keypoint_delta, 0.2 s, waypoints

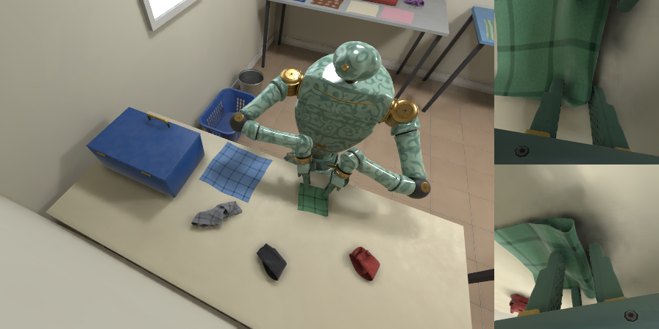R 296 929 522, 25 85 -46, 39 35 85, 26. L 378 934 482, -27 93 -24, 40 33 86, 26. Base. Camera 960, 1 83 56, 100 -1 0

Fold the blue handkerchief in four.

R504500511499499499499499499 L505497512501501501501501501 B500500500
